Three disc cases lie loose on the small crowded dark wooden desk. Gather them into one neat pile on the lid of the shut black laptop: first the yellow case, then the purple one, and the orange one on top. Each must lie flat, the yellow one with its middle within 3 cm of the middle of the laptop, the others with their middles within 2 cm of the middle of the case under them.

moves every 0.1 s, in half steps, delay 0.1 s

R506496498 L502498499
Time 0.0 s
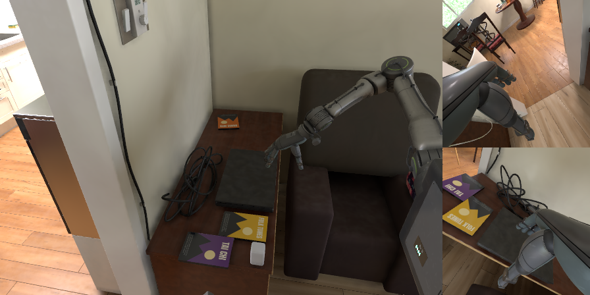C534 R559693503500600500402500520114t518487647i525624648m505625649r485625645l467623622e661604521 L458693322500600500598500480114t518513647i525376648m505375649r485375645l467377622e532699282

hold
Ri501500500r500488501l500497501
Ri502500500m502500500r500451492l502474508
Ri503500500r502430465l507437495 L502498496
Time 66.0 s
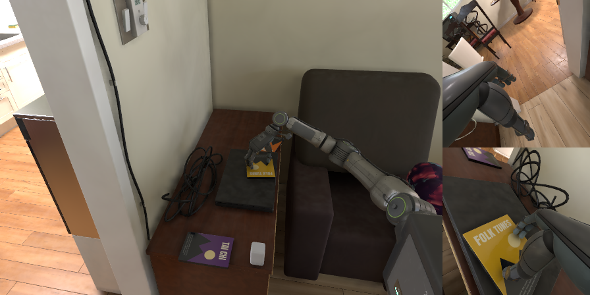C534 R539727552499600500407499463081t515503648i528602649m508601648r488548578l474546571e631697524 L459739322500600500598500480114t518513647i525376648m505375649r485375645l467377622e532746283

R457512452498514504500t503520500i499492500m500494500
R459512455497514502500t503522500m500494499r500500496
R463512460498512504500t503517500i500498500m500498500r500500497l501501497
R471512469498510504500t503511500i500501500m500502500r500500497
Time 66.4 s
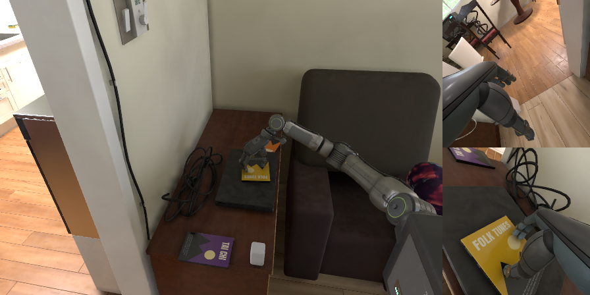C534 R532727545499600500404499471068t515509648i528596649m507595648r488548575l475546568e628700523 L459739322500600500598500480114t518513647i525376648m505375649r485375645l467377622e532746282

R479512476t503504500i500504500m500504500r500500497l501501497
R487506485t503501500m500504500r500501497l500500497
R493500490498502504500t503499500i500504500
R498492497t503499501m500502501l500501499
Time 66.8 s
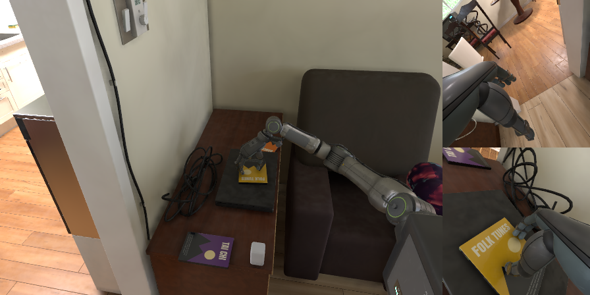C534 R528727541500600500403500474066t515514648i527597649m508598648r489548572l475548565e625703522 L459739322500600500598500480114t518513647i525376648m505375649r485375645l467377622e532746282

R501482497i501502501m500502501r499500501l500500501
R502464496t502497500i501502500r500499505l500499505
R502448496i500502500m500502500l500499504
R502446496 L502498496
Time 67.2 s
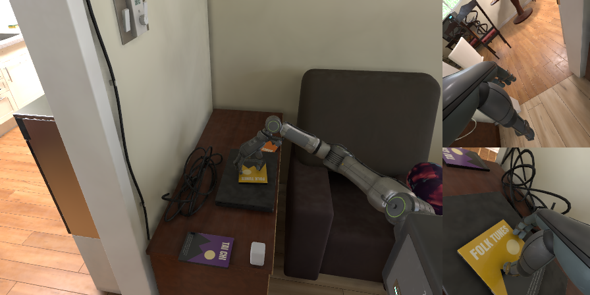C534 R527725541499600499403498475071t518512648i528600649m508600649r488548572l474547566e625701523 L458740322500600500598500480114t518513647i525376648m505375649r485375645l467377622e532746282

R501452497i500501500r500500502l500500502
R502468499r500500503
Rl500500502
R503494498l501500502
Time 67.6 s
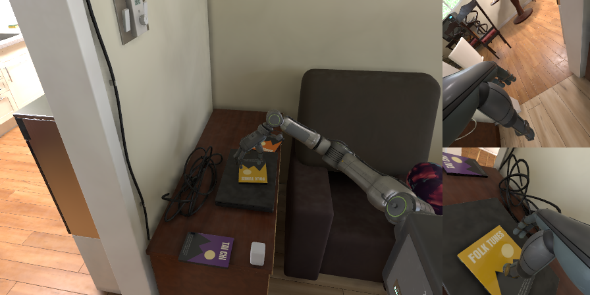C534 R527717540498600499403498475075t518510648i528602649m508602649r489548577l474547569e624697523 L458739322500600500598500480114t518513647i525376648m505375649r485375645l467377622e532746282

hold
hold
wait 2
R499498498
L502498499
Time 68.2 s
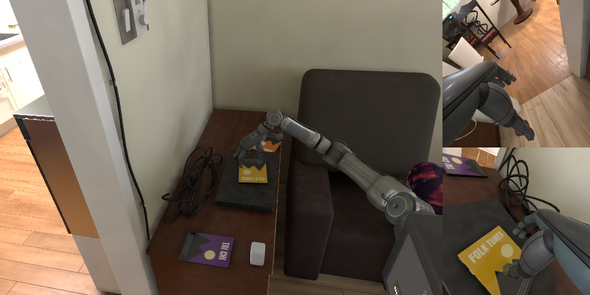C534 R527717540498600499403498475074t518510648i528602649m508602649r489548578l475547571e624697523 L458739322500600500598500480114t518513647i525376648m505375649r485375645l467377622e532746282

hold
hold
hold
R507504503501496502500
R514514510501492502500
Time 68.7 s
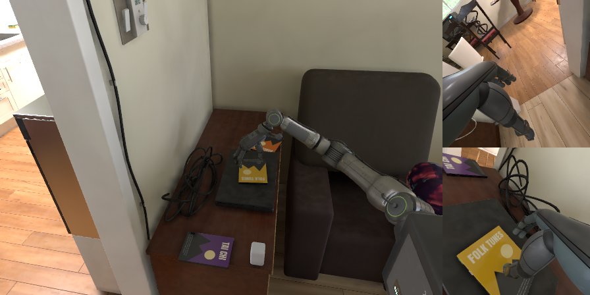C534 R527717540498600499403498475074t518510648i528602649m508602649r489548578l475547571e624697523 L459739322500600500598500480114t518513647i525376648m505375649r485375645l467377622e532746282

R521528517500488500500
R524538520500486500500
R520542518500488500500
R515540511500490500500
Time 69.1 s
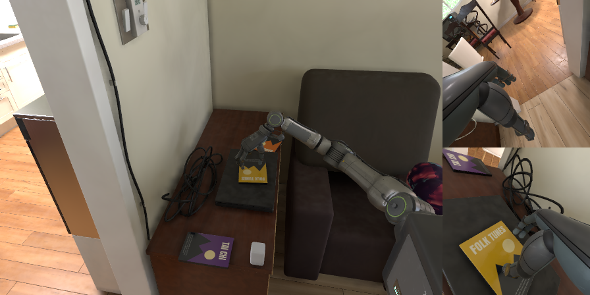C534 R529721543498600499405498469075t518510648i528602649m508602649r489548578l475547571e626698523 L459739322500600500598500480114t518513647i525376648m505375649r485375645l467377622e532746282

R508530504
R506522501
R503514498
R502516499
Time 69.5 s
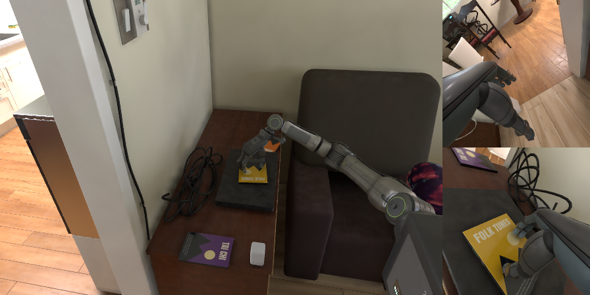C534 R531727545498600499406498465074t518510648i528602649m508602649r489548578l475547571e626700523 L459739322500600500598500480114t518513647i525376648m505375649r485375645l467377622e532746282

R501518497t500499501
hold
R498516497499504503500
R495516493498506504500
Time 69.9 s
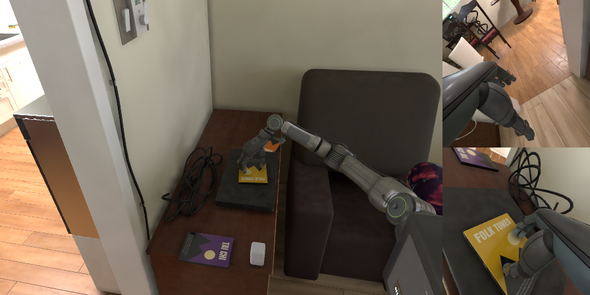C534 R531727545499600500406499465074t517510648i528602649m508602649r489548578l475547571e625701523 L459739321500600500598500480114t518513647i525376648m505375649r485375645l467377622e532746282

R491516487498510504500t501499500
R486516483498514504500t502500500
R484516480498518504500t504502500
R481516476498520504500t506504501i500503500m500502501
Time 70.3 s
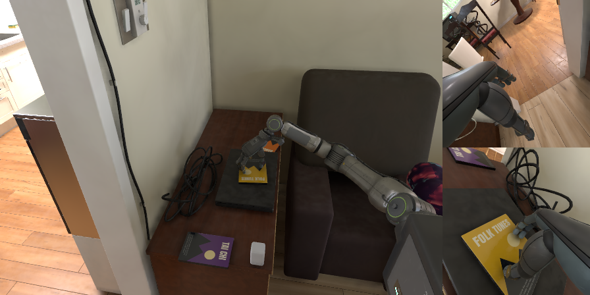C534 R530727544499600500405499470077t514505648i528600649m508601649r489548578l475547571e626701523 L459739322500600500598500480114t518513647i525376648m505375649r485375645l467377622e532746282

R484516480497516502500t507506501m500503501
R487516485497512502500t507508501i500503500 L500500500
R493516490t506510501 L500500500
Rt505511501m500503501
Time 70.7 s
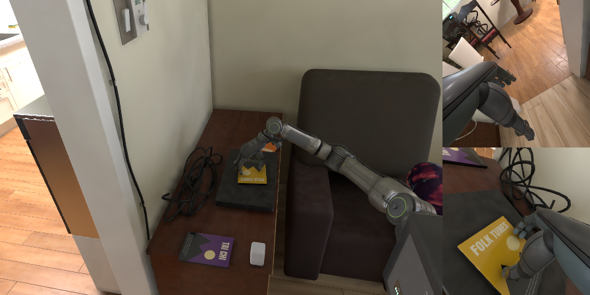C534 R527727541499600500402499479081t517503648i528602649m507601649r489548578l475547571e626703523 L459739321500600500598500480114t518513647i525376648m505375649r485375645l467377622e532746282

R499516496t504511501i500499500
Rt504511501
hold
Rt504509500 L500498500
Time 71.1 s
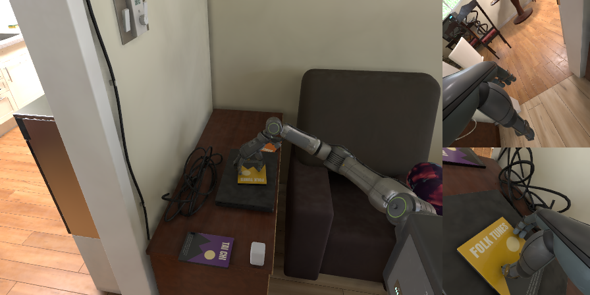C534 R527727540499600500402499480076t518509648i528602649m507603649r489548578l475547571e626703522 L459739322500600500598500480114t518513647i525376648m505375649r485375645l467377622e532746282

R499506498e506502498 L500488500e500488500
R499490498t503508500e506484498 L500472500e500472500
R501470497t502506500e506466498 L502454499e500456500
R502450496m501501500e504454499 L503444498e500448500
R504442495t497495500m500499499e500452500 L504446495e501448502
